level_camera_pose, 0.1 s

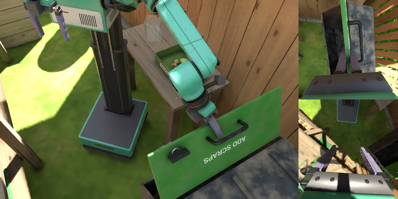R -309 494 631, 0 100 0, 96 0 -27, 80. L 204 635 353, 51 84 -20, 43 -45 -79, 10. Camera 1756, 0 80 60, 100 0 0
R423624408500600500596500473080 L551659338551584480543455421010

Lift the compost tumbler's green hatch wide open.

R423624407500600500596500473080 L553658335545589490545468417000
